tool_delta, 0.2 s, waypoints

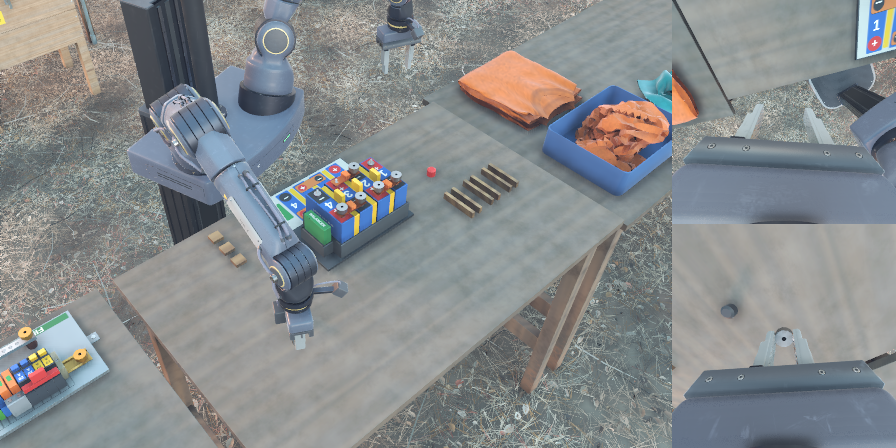R -76 1132 765, 0 100 -1, 22 -1 -98, 24. L 167 996 1556, 0 100 0, -93 0 -36, 58. Base. Camera 1213, 0 72 69, 100 0 0

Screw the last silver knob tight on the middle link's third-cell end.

R519457483501500466476 L500500500 B500500500
